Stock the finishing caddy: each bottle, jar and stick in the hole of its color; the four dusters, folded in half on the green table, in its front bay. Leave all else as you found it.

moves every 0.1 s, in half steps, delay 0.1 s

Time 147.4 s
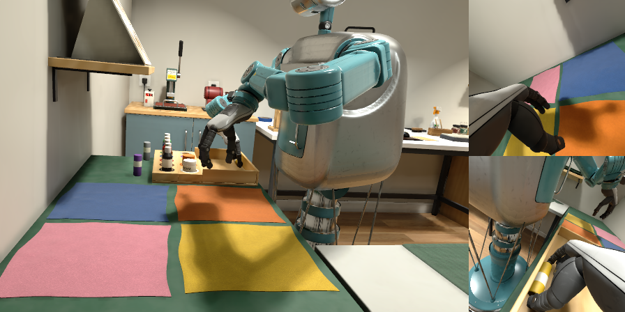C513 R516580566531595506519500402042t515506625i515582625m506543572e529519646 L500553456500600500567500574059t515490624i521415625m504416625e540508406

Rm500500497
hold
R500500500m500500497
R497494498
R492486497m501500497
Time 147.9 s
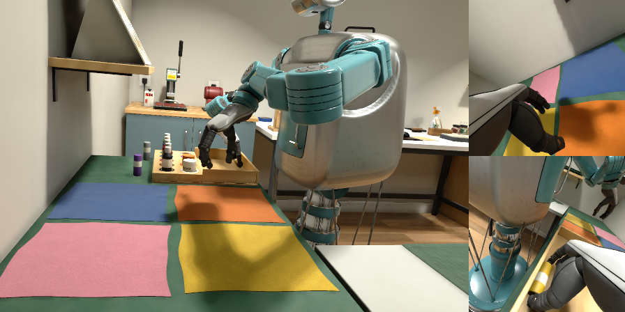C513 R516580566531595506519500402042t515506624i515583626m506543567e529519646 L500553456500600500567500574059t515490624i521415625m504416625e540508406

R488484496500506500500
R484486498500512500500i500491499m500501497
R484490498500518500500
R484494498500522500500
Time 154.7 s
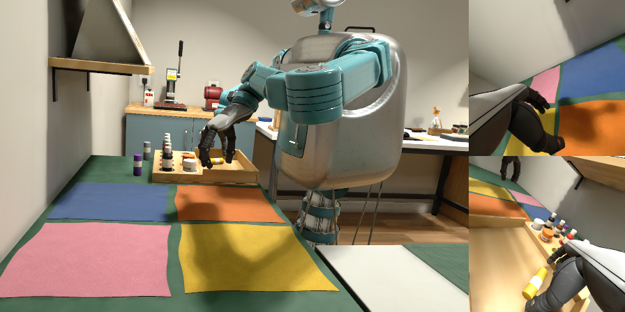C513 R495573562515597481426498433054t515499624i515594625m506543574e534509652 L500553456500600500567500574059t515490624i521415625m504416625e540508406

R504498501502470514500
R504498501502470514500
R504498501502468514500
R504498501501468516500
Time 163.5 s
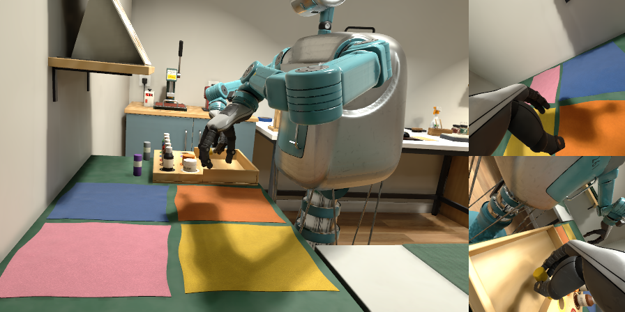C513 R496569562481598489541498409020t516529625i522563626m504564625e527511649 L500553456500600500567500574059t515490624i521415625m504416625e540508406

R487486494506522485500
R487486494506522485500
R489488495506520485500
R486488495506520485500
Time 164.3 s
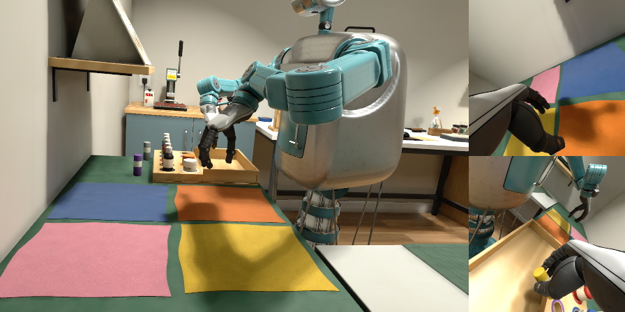C513 R492564559504600498511498401020t516529625i522563626m504564625e522516645 L500553456500600500567500574059t515490624i521415625m504416625e540508406

R491496496496520482500
R490496497494520484500
R488496496494520484500
R488496496494518481500
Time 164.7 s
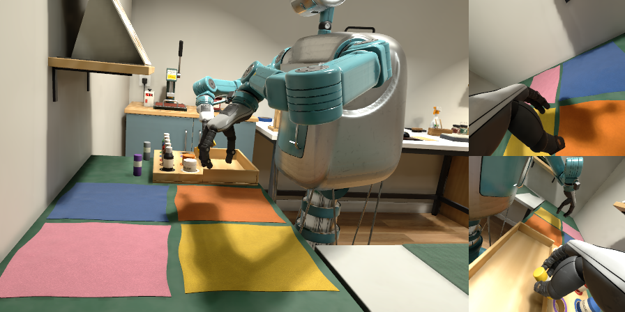C513 R490563558516599493496494400020t516529625i522563626m504564625e521516644 L500553456500600500567500574059t515490624i521415625m504416625e540508406

R489496495494518481500
R491496496496520482500
R491496496494520484500
R490496497494520484500
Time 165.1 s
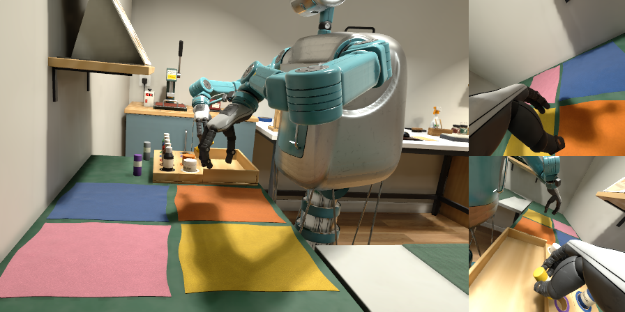C513 R488562557528595486481492402020t516529625i522563626m504564625e521517643 L500553456500600500567500574059t515490624i521415625m504416625e540508406

R491496496494518481500
R491498496494518481500
R491498496496520482500
R490498497496520482500
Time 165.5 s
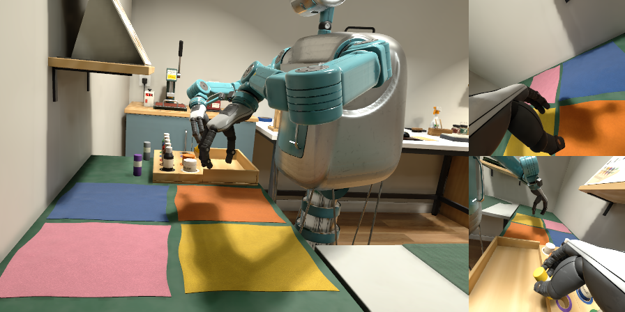C513 R486561556538590478466491406020t516529625i522563626m504564625e521518643 L500553456500600500567500574059t515490624i521415625m504416625e540508406

R490496497494520484500
R490496497494518484500
R490496497494518481500
R491498496494520481500
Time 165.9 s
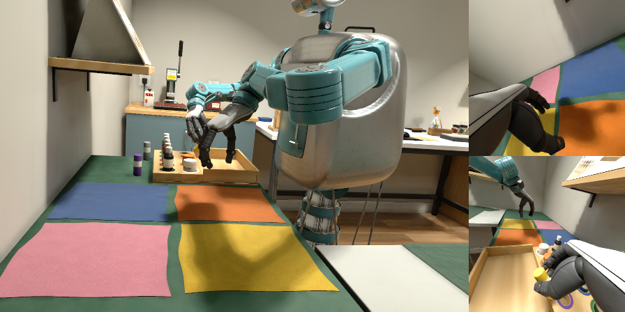C513 R484560555545583468452493413020t516529625i522563626m504564625e522518643 L500553456500600500567500574059t515490624i521415625m504416625e540508406

R491498496496520482500t501507498m500499500
R491498496496520482500e502494504
R491496496493520483500
R491498499493520485500
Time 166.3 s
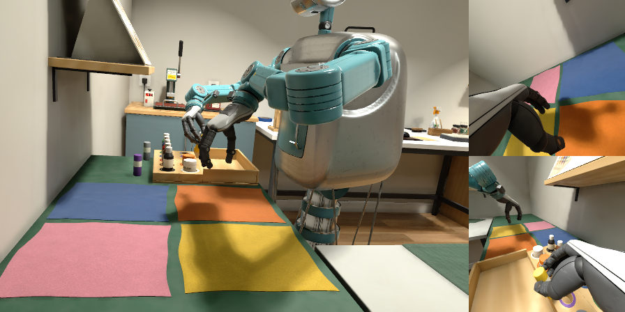C513 R483559554551575458439497421020t516529625i522563626m504564625e522519644 L500553456500600500567500574059t515490624i521415625m504416625e540508406

R492500497492520487500
R492500497491520491500
R492500497490520493500
R494500498489520495500
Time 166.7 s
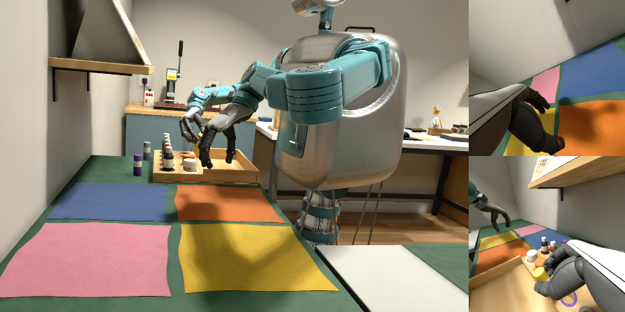C513 R481559553550568446428498431020t516529625i522563626m504564625e524518645 L500553456500600500567500574059t515490624i521415625m504416625e540508406

R495502497489520495500
R493502495491522496500
R493502495491522496500
R495502497489520495500
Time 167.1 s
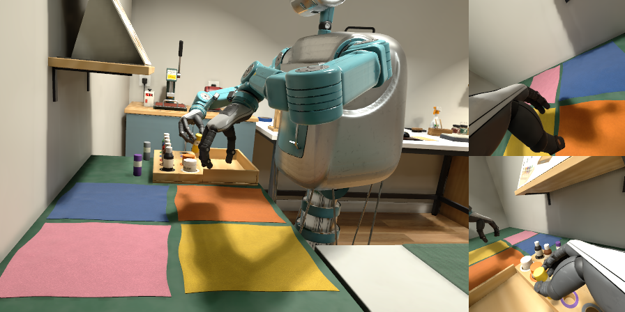C513 R479559551543561434418497443020t516529625i522563626m504564625e528517647 L500553456500600500567500574059t515490624i521415625m504416625e540508406

R494502498489520495500
R492502497489520495500
R493502495488522496500
R496502495490522497500
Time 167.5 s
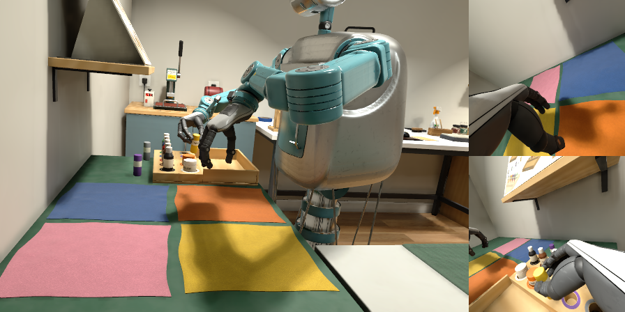C513 R477559550534554423410496457020t516529625i522563626m504564625e531517648 L500553456500600500567500574059t515490624i521415625m504416625e540508406

R495502497491520496500
R493502495489520495500
R493504495489520495500
R495502497489522495500
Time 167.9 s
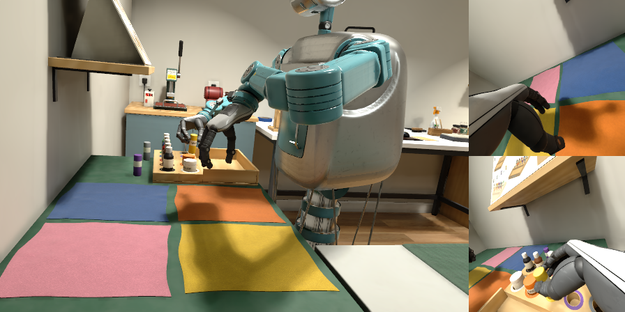C513 R476559549523547415404496472020t516529625i522563626m504564625e533518649 L500553456500600500567500574059t515490624i521415625m504416625e540508406

R496502495489522495500
R496502495491520496500
R493502495491520496500
R493502495491518496500
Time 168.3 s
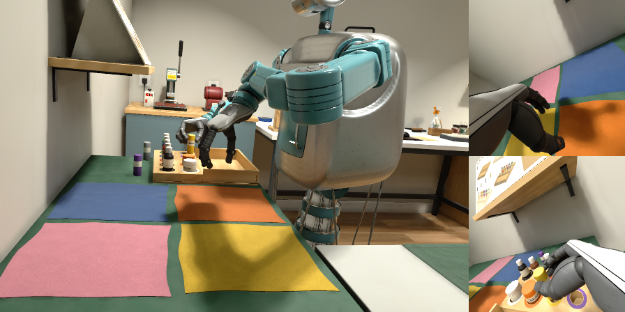C513 R474559548511539409401498487020t516529625i522563626m504564625e535519649 L500553456500600500567500574059t515490624i521415625m504416625e540508406

R496508495492514497500
R500514497495512497500
R498518499497508498500
R498516499
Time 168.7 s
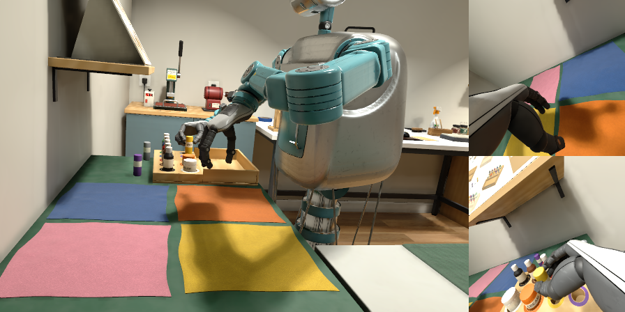C513 R473561547502535406400500497020t516529625i522563626m504564625e535521648 L500553456500600500567500574059t515490624i521415625m504416625e540508406

R500510500
hold
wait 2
R500504500
R500508500
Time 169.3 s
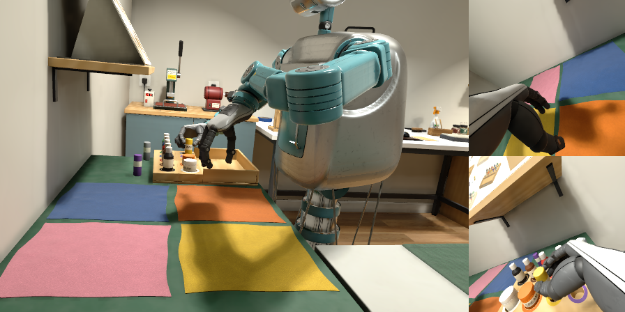C513 R473563547502534406400500498020t516529625i522563626m504564625e537524647 L500553456500600500567500574059t515490624i521415625m504416625e540508406

R500508500
R500508500
R500508500
R500508500
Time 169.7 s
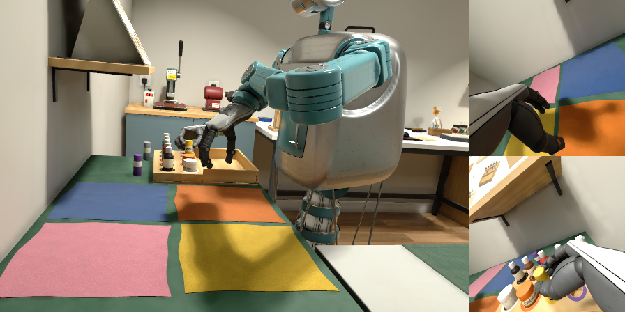C513 R473564547502534406400500498020t516529625i522563626m504564625e538526646 L500553456500600500567500574059t515490624i521415625m504416625e540508406

R500508500
R500510500
R500510500
R500508500
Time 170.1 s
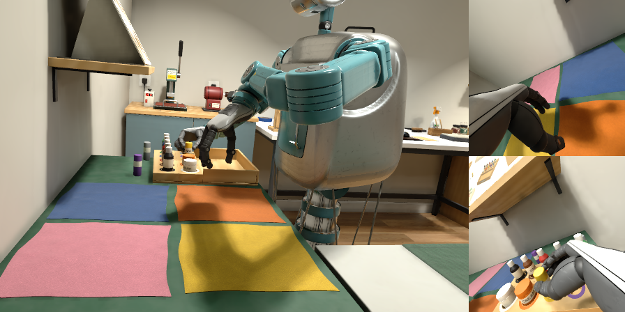C513 R473566547502534406400500498020t516529625i522563626m504564625e539528645 L500553456500600500567500574059t515490624i521415625m504416625e540508406

R500508500
R500508500
R500508500
R500508500
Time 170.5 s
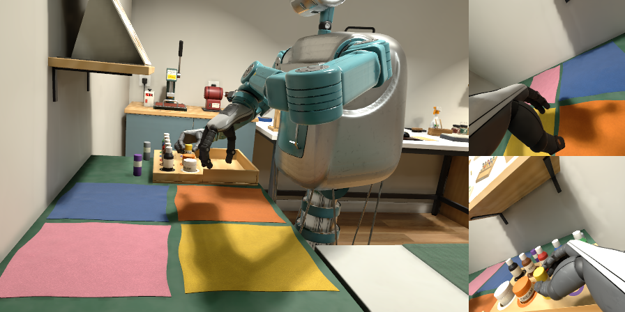C513 R473568547502534406400500498020t516529625i522563626m504564625e541531644 L500553456500600500567500574059t515490624i521415625m504416625e540508406

R500510500
R500510500
R500508500
R500508500
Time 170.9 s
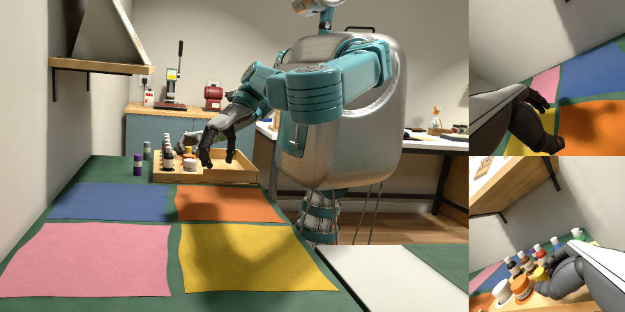C513 R473570547502534406400500498020t516529625i522563626m504564625e543533643 L500553456500600500567500574059t515490624i521415625m504416625e540508406

R500508500
R500508500
R502508501t501508498m500497499
R502498501t500509498i499494498
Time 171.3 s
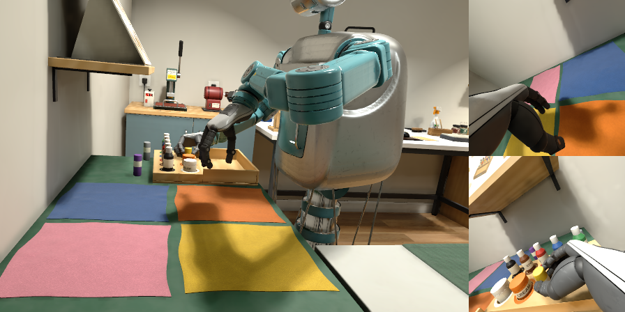C513 R473571547502534406400500498020t517529625i522563626m504564625e544535641 L500553456500600500567500574059t515490624i521415625m504416625e540508406

hold
Rt499508498
Rm501497499
hold
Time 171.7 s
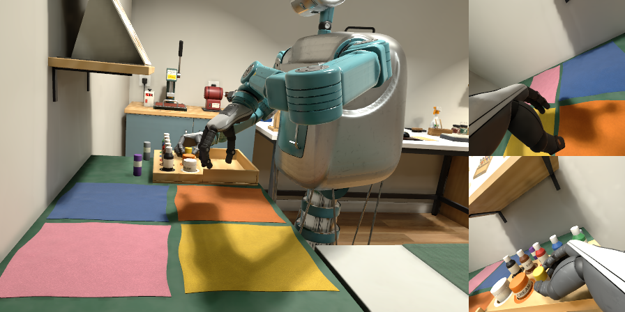C513 R473571547502534406400500498019t517529625i521563626m504564625e544535642 L500553456500600500567500574059t515490624i521415625m504416625e540508406

hold
Rt500504499i500497499m500499499
Rt500501500i500501500m499500500
Rt500499500m499501500
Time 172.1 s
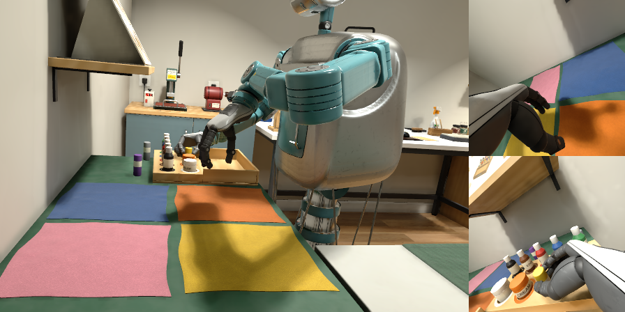C513 R473571547502534406400500498020t516529625i521563626m504564625e544535642 L500553456500600500567500574059t515490624i521415625m504416625e540508406

Rt500498500i500502500m500502500
Rt500498500i500502500m500502500
Rt500497500i500503500m500503500
Rt500494500i500508500m500507500
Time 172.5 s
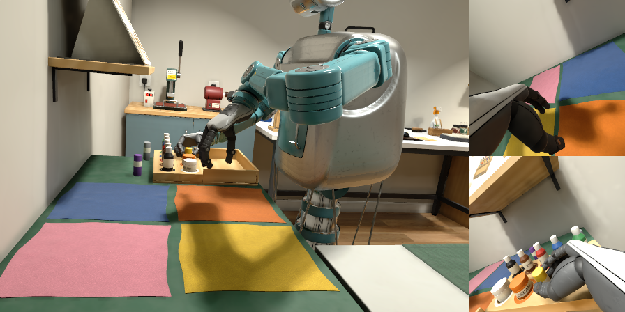C513 R473571547502534406400500498025t516527625i521566626m504566625e544534642 L500553456500600500567500574059t515490624i521415625m504416625e540508406

Rt499494500
Rt499496500i500504500
hold
hold
hold
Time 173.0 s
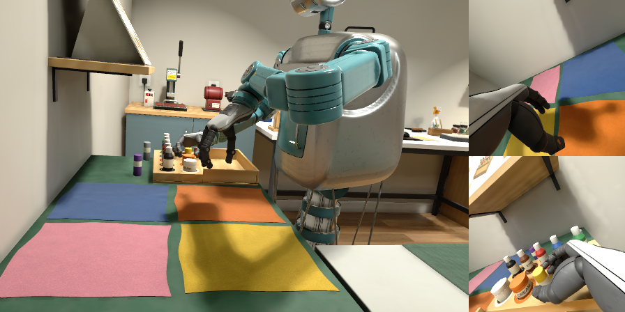C513 R473571547502534406400500498037t515521625i521573626m504573625e544534642 L500553456500600500567500574059t515490624i521415625m504416625e540508406

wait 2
R500492500500498500500
R499484502503494500500t500499500i500501500m500501500
R498472503504486501500
R497462505506482502500m500501500
R498462503509478501500t500499500i500501500m500501500
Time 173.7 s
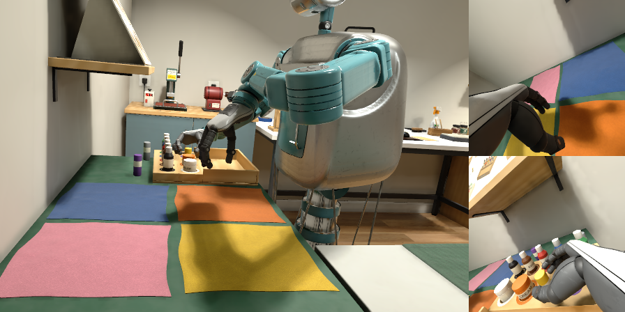C513 R473568547506536407400500493038t515520625i521573626m504574625e541531644 L500553456500600500567500574059t515490624i521415625m504416625e540508406

R499466502510476503500i500501500m500501500
R499470502510474503500
R499474502512474504500t500499500i500501500m500501500
R497474500512476504500
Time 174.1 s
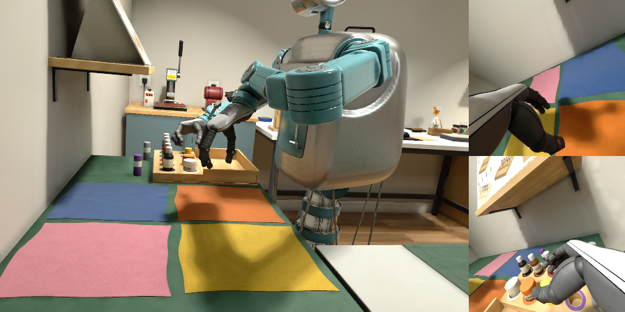C513 R473561548522542412403500476040t515519625i521574626m504575625e535524646 L500553456500600500567500574059t515490624i521415625m504416625e540508406

R497474498515478503500t500499500
R495476494521490505500
R491476489527502507500t500499500i500501500
R490476486529512508500
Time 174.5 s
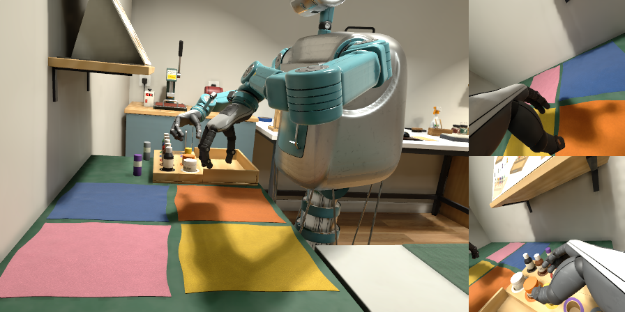C513 R473556548532553422407501463041t515519625i521575626m504575625e529519647 L500553456500600500567500574059t515490624i521415625m504416625e540508406

R490476483527516510500m500501500
R490478483527516510500
R487480484529518508500
R482482480529518508500
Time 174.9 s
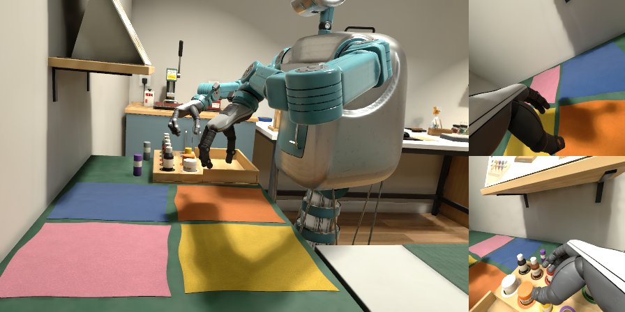C513 R471552545521570432404502472043t515518625i521576626m504576625e523515646 L500553456500600500567500574059t515490624i521415625m504416625e540508406

R476484475529520508500e454534455
R470492466528520505500
R463498459526522501500
R461502455526522499500
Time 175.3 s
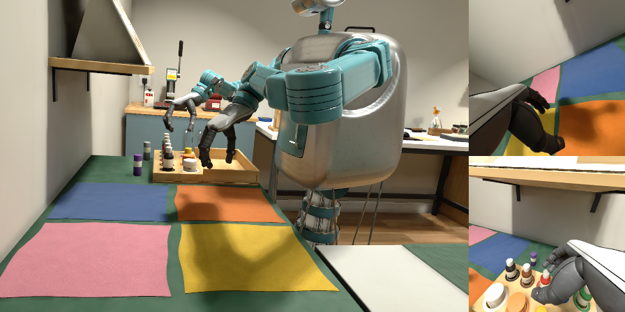C513 R465549540508584446401501486043t515518625i521576626m504576625e514522636 L500553456500600500567500574059t515490624i521415625m504416625e540508406

R461504455527522500500
R461504455527522500500
R461502455527524500500
R459502454527524500500
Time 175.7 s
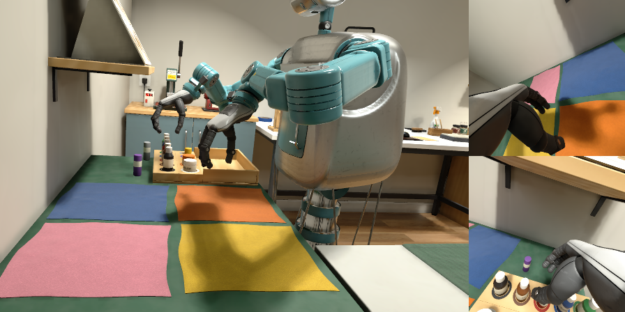C513 R456550531502593462400503503043t515518625i521576626m504576625e500528616 L500553456500600500567500574059t515490624i521415625m504416625e540508406

R459506454526522501500
R455518453522516501500
R451532455514510500500
R453540462
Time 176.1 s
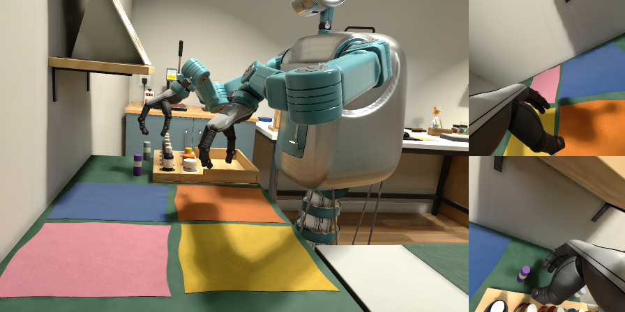C513 R447552522497598480402501519043t515518625i521576626m504576625e492527595 L500553456500600500567500574059t515490624i521415625m504416625e540508406

R462544471e498500469
R476546483
R489548492
R497548498
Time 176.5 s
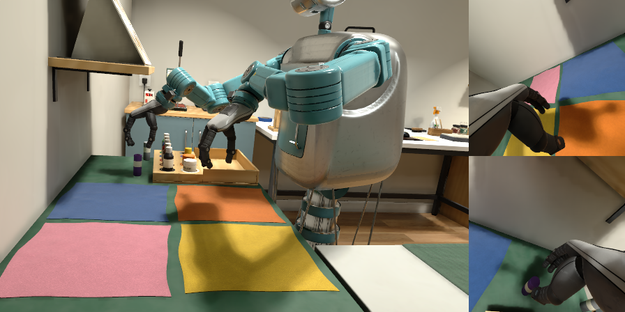C513 R439561515497599483402500521043t515518625i521576626m504576625e491527586 L500553456500600500567500574059t515490624i521415625m504416625e540508406

R500542497
R501532498
R500522500500502500500
hold
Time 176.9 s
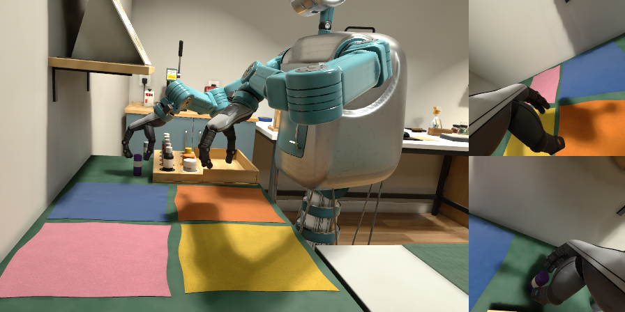C513 R438569515497598483402500520043t515518625i521576626m504576625e493530586 L500553456500600500567500574059t515490624i521415625m504416625e540508406

hold
R500500500
hold
Rt500504500i500496500m500497500
Rt500506500i500494500m500495500
Rt500506500i500494500m500495500
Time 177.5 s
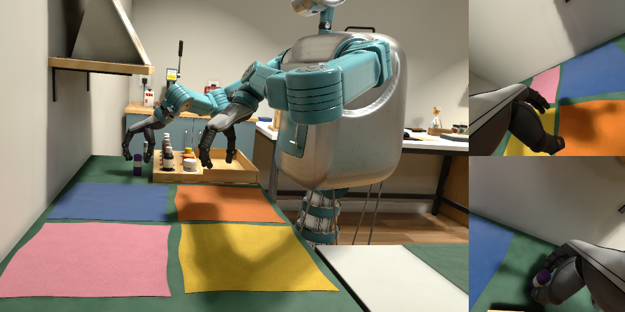C513 R438571515497598483402500521042t515519625i521575626m504576625e493531585 L500553456500600500567500574059t515490624i521415625m504416625e540508406

Rt500505500i500493500m500495500
Rt500505500i500493500m500495500
Rt500505500i500493500m500495500
Rt500505500i500493500m500495500
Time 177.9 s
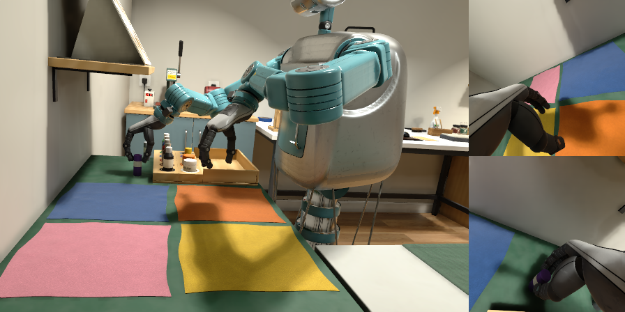C513 R438571515497598483402500521027t515526625i521566626m504569625e493531585 L500553456500600500567500574059t515490624i521415625m504416625e540508406

Rt500505500i500493500m500495500
Rt500500499i500498500m500495500
Rt500500499i499499499m500495500
Rm500494500
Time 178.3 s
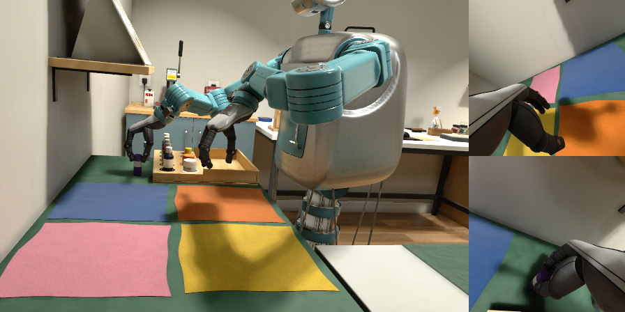C513 R438571515496598483402500521019t515528625i522562627m504563626e493531585 L500553456500600500567500574059t515490624i521415625m504416625e540508406

Rm500494500
Rt500504499i500495499m500500499
Rt500509498i500493498m500500498
Ri500495499m500500499
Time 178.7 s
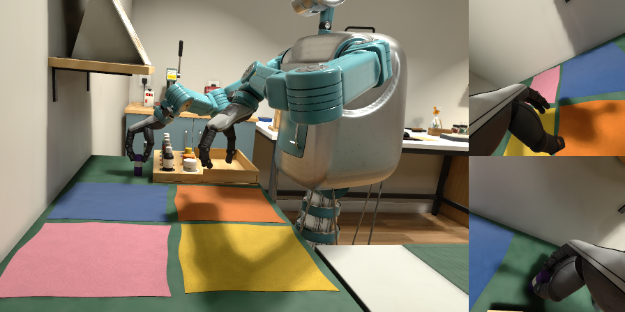C513 R438571515496598483402500521019t515526625i521561626m504559626e493531585 L500553456500600500567500574059t515490624i521415625m504416625e540508406

Rt501507499
hold
Rm501498499
hold
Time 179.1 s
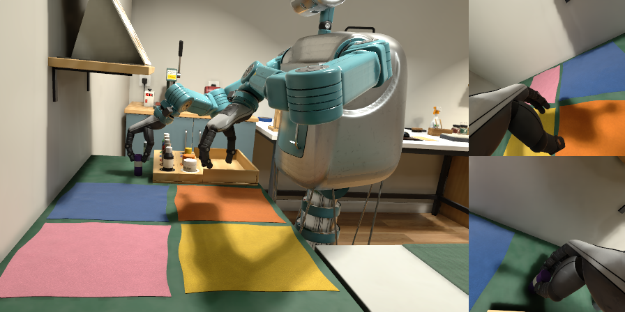C513 R438571515497598483402500521018t515528624i521561626m504560625e493531585 L500553456500600500567500574059t515490624i521415625m504416625e540508406

R500498500
R502492501
R503480502
R508464503
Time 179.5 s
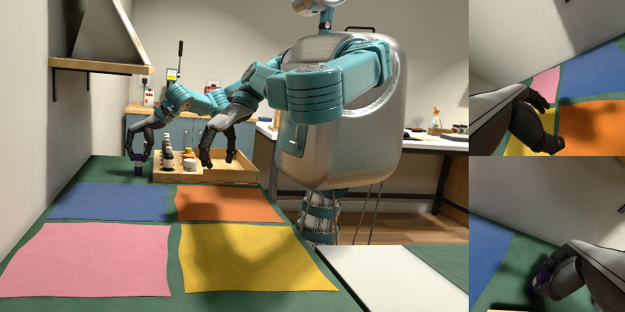C513 R439570515497598483402500521018t515528625i521561626m504560625e493531586 L500553456500600500567500574059t515490624i521415625m504416625e540508406

R513450506
R519438511e487478515
R524432517e488476521
R530428526e490476525
